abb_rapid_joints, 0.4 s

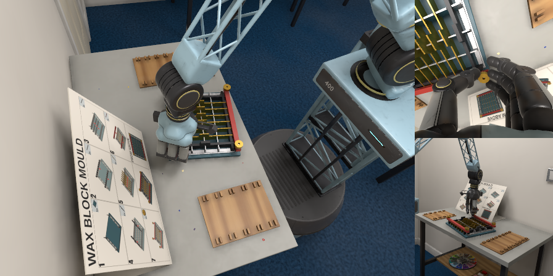R joints 21 37 13 112 -15 32 -48, 656 -115 870, 0 0 -100, 65 76 0, 14, tips 0 -20 174, 30 14 176, 0 18 177, -30 16 176. Torso joints 505. Camera 836 243 1610, -32 -40 -86, -88 46 11
MoveAbsJ [21.0,37.4,12.7,112.2,-14.8,32.1,-47.5], vmax, fine, tool0;
g_MoveTo 14.5;
Set_thumb [0.0,-19.8,174.2];
Set_index [30.3,14.4,176.5];
Set_middle [0.0,18.0,176.8];
Set_ring [-30.3,16.2,176.2];
Set_torso [505.4];

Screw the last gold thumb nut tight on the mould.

MoveAbsJ [11.1,36.8,0.4,112.0,-0.9,31.1,-11.0], vmax, fine, tool0;
g_MoveTo 0.7;
Set_thumb [0.0,-17.0,174.0];
Set_index [30.3,15.9,176.9];
Set_middle [0.0,16.8,176.9];
Set_ring [-30.3,17.3,177.3];
